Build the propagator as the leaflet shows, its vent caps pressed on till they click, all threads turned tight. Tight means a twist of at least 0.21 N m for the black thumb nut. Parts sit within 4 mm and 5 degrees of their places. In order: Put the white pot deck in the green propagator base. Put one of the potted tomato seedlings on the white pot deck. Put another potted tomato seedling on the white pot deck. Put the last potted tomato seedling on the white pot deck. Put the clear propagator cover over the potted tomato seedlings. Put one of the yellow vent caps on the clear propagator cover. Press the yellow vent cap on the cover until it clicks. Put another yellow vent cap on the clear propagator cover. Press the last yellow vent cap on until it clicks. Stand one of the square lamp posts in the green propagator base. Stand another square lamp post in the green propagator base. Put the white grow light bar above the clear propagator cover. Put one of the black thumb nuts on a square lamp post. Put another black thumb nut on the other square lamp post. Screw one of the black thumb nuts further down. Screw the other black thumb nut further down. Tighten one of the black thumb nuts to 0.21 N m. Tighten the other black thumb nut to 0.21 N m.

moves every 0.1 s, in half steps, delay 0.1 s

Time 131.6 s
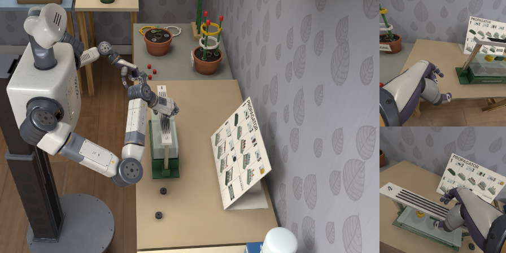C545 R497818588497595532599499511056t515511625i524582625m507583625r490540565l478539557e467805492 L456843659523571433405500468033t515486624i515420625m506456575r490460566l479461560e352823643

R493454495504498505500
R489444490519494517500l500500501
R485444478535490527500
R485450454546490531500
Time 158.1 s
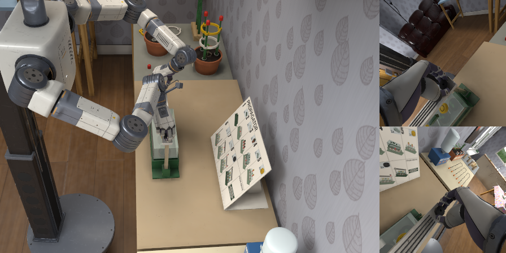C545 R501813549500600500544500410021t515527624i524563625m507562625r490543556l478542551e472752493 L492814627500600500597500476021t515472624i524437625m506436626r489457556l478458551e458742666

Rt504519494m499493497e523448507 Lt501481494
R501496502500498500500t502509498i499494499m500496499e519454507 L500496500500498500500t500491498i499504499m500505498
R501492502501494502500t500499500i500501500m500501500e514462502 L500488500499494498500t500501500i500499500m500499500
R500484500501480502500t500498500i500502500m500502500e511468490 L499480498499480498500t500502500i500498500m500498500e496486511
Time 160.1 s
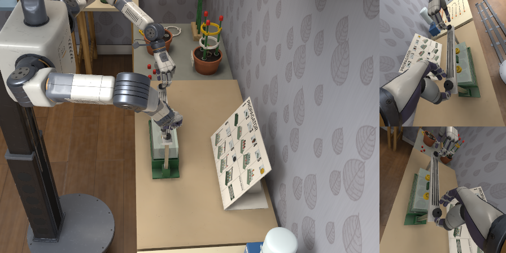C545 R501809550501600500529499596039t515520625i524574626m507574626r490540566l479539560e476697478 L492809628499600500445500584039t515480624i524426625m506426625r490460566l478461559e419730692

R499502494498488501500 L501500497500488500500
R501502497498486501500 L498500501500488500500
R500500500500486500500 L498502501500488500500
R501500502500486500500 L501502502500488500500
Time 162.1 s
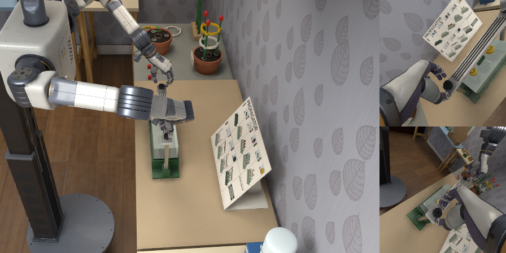C545 R501809549501600500443500582039t515520625i524574626m507574626r490540566l479539560e479712480 L492809627499600500400499510039t515480624i524426625m506426625r490460566l478461559e418735692

R500502500498394501500e510572557 L503500501500392500500
R500502500498388501500 L503500501500386500500
R498502501498382501500e508536596 L500502500500382500500
R501500502498384501500 L499502498503384501500
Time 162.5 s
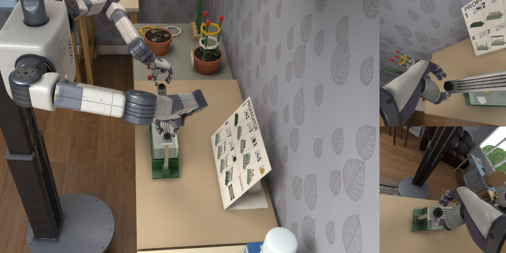C545 R501809549501600501401500516039t515520625i524574626m507574626r490540566l479539560e480724494 L492809627501600498424499435039t515480624i524426625m506426625r490460566l478461559e429750683

R499504503498400501500e498522570 L499506498504400503500
R498510501500418500500e495528545 L498512496502420504500e549538445
R498520501500444500500e494532525 L499520498501446502500e538508468
R500522500499470498500e494526516 L499522498502470499500e523500482
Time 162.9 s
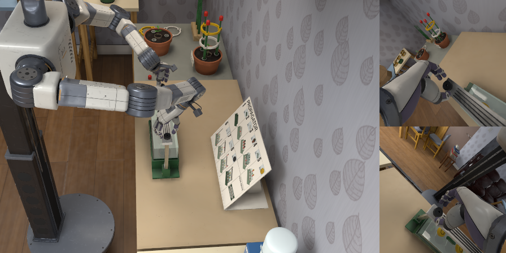C545 R501811549500600501409500458039t515520625i524574626m507574626r490540566l479539560e480729505 L492811627501600500473500404039t515480624i524426625m506426625r490460566l478461559e440759672

R498518501499488498500 L498518501501486502500
hold
L500502500
hold
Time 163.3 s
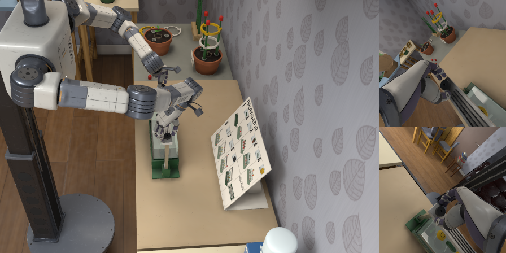C545 R501813549500600501412501453039t515520625i524574626m507574626r490540566l479539560e479731505 L492813627500600500480500402039t515480624i524426625m506426625r490460566l478461559e441759670

hold
hold
Re503484510
Re504476513
R501498502498504501500t500512500i500487500m499487500 L500500500499504498500t500488500i500512500m500511500
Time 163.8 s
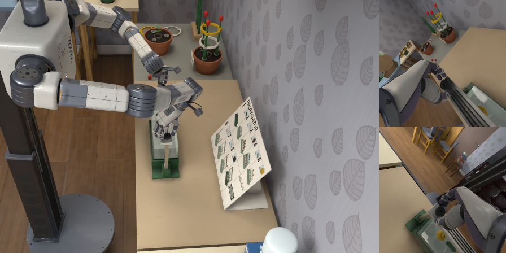C545 R501813549501600501412501453039t515520625i524574626m507574626r490540566l479539560e479728507 L492813627500600500479500402039t515480624i524426625m506426625r490460566l478461559e441759670

R500498504498510501500 L500500500499510498500
R502498504498518501500t500506500i500493500m500494500 L499500498500520500500t500489500i500512500m500512500
R500502500500530500500t501507498i499497498m500498498l500500499 L499502498500530500500t501496499i499502499m500501499
R499504498500544500500t502515495i499495497m500495496r500500497l500500498 L499502498500544500500t501487496i499504498m500503498r500500497l501499498
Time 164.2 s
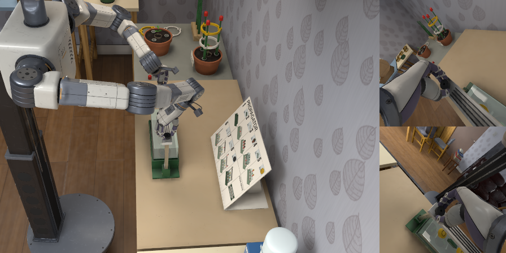C545 R501813549500600499406500465024t515527625i524565626m506566626r490540566l479539559e479729506 L492813627500600500466500406023t515473625i524435626m506435626r490460566l478461559e439758673

R500502500500560500500t503521493i498491497m499491496l501500497e501502464 L500502500500560500500t501480493i498507497m500506496
R500500500500578500500i499490497r500500497 L501502502500576500500i499509497l501499497
R500500500502592499500i499489497r500500497l501501497 L501502502500592500500t500481494i499512497m500510497r500500497
R500500500502600499500m500491497 L498500501500602500500m500509497l500500498
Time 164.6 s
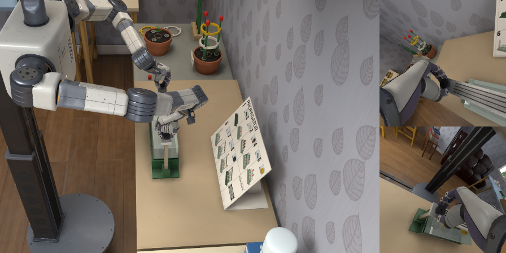C545 R501814549500600499402500518021t515529624i524566625m506565625r491540562l479539556e480729495 L492814627500600500423500436022t516471624i524434625m506434625r490460563l479460556e432749682

R500500500503604501500i498489497r500500497l500500498 L497500499500604500500r500500497l500500498e444428554
R500500500503606501500r499500497l500500498e483482400 L500502500497604499500r500500497l500500498
R500500500500606500500 L500502500497604499500
R501500502500604500500r500501498l500501498 L500500500498598501500i498510497r500499497l500499498
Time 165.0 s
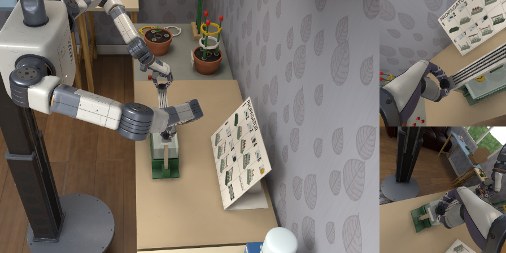C545 R501814549500600499441500581021t515529624i524565625m506564625r490540559l479540553e477726475 L492814627500600500400500505021t514471624i524436625m506434625r490460559l478460554e421735691

R501498502502598499500 L500502500498586501500
R501498502502592499500 L503502501497574499500
R502500504502582499500m500493497r499501499l500501499 L503500501497562499500t503480494r500499498l500499498
R500500504503574501500 L503500501500556500500
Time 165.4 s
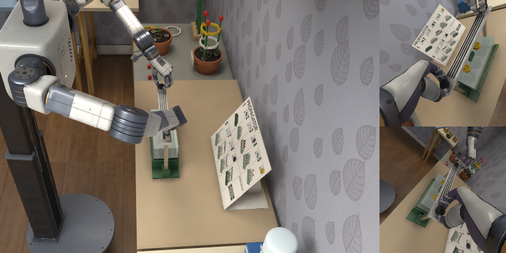C545 R501814549500600500503500600021t515528624i524565625m506564625r490541557l479541552e475714468 L492814627499600500418500557021t514471624i524436625m506435625r490459557l478459552e419729693

R500498504502552499500 L500500500500538500500
R502498504500530500500r500501499l500501499 L500500500499522498500
R503498505500518500500 L499500498499512498500
R502498504502514499500e503480525 L501500497500510500500
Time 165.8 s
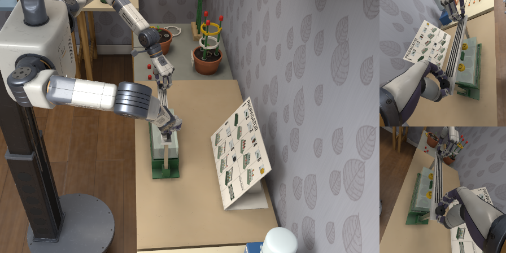C545 R501814549499600500530500595021t514528624i524564625m506564625r490542556l478542551e477702477 L492814627500600500430500572021t515472624i524436625m506435625r490458556l478458551e420728692

R502498504501514497500e502488513 L501500497501510502500e509496500
R504498503499514498500 L501500497500510500500
R504498503497516499500e500500500 L501500497500508500500
R502498504498514501500 L499500498500508500500
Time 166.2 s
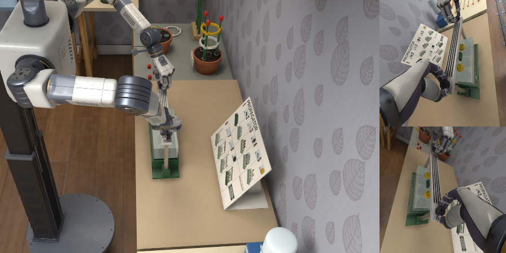C545 R501814549500600500541500591021t514528624i524564625m506564625r490542556l478542551e477701479 L492814627500600500435500576021t515472624i524436625m506435625r490458556l478458551e422728692

R499500503500514500500 L500500500500510500500
R499500503500514500500 L500500500500510500500
R499498503500514500500 L499500498500508500500
R501498502500514500500 L500500500500508500500
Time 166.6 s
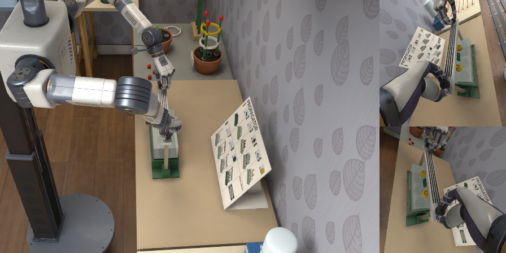C545 R501814549500600500550500587021t514528624i524564625m506564625r490542556l478542551e477701479 L492814627500600500440500580021t515472624i524436625m506435625r490458556l478458551e422728692

R501500502500514500500 L500500500498510501500
R502498504500520500500 L500500500500516500500
R500498504502548499500 L500500500500536500500
R500498504502576499500e504526500 L500500500500558500500
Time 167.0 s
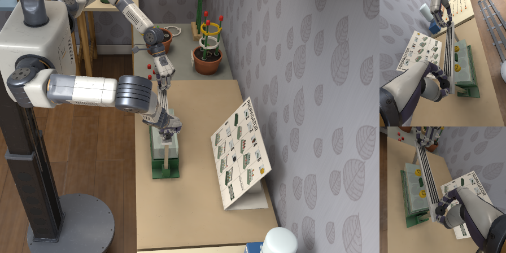C545 R501814549500600500566500575021t514528624i524564625m506564625r490542556l478542551e477701479 L492814627500600500452500588021t515472624i524436625m506435625r490458556l478458551e424729691

R499498503500586500500e504552489 L501500497500580500500
R501498502500578500500e501574479 L501500497500594500500
R500498500500568500500t505520494r500501500e500582478 L501500497498604501500
R500498500500558500500e497578488 L501500497499606503500e578522454
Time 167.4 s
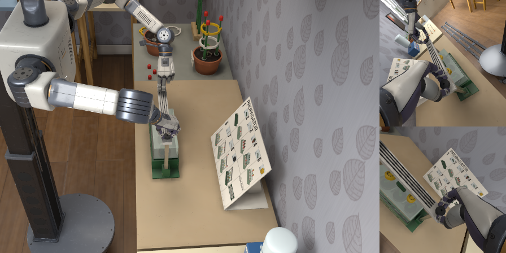C545 R501814549500600501596500528021t514528624i524565625m506565625r490542556l478542551e478714476 L492814627500600500514500599021t516472624i524436625m506435625r490458556l478458551e434733686

R501498502500558500500 L499500498501606502500
R501498502500568500500 L499500498502606499500
R500498504500582500500 L500500500500606500500e570508446
R500498504499596498500e501574553 L500500500501606502500
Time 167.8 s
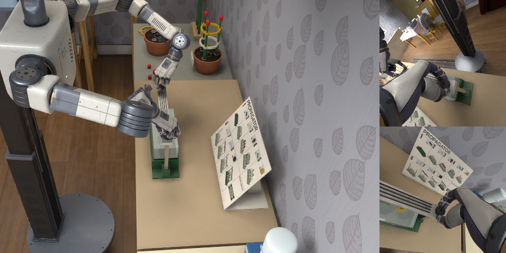C545 R501814549500600500598500480021t515529624i524565625m506565625r490543556l478542551e478725481 L492814627500600500578500563021t516472624i524436625m506435625r490458556l478458551e449736676

R502500504499606498500 L500500500503606501500t500479493r500499500e560488449
R500500500500606500500e497556563 L500500500503604501500
R498498501500592500500 L498500501503592501500
R498498501500572500500e497528544 L498500501502574499500
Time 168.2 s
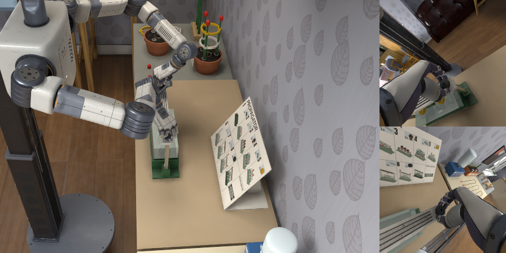C545 R501814549500600500560500420021t515529624i524565625m506565625r490543556l478542551e478738492 L492814627500600500600500495021t515472624i524436625m506435625r490457556l478458551e459735667

R499498503500544500500 L499500503502544499500
hold
hold
hold
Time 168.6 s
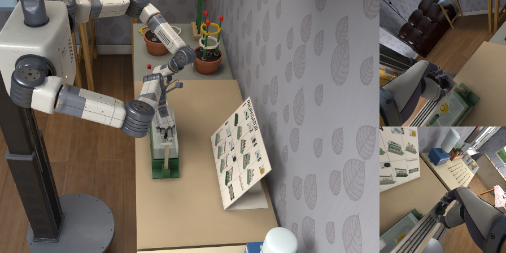C545 R501814549500600500544500410021t515529624i524565625m506565625r490543556l478542551e477740496 L492814627500600500597500476021t515471624i524436625m506435625r490457556l478458551e461734665

L500500500500500500500
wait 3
Re497508499
Re490528494
Re482550491
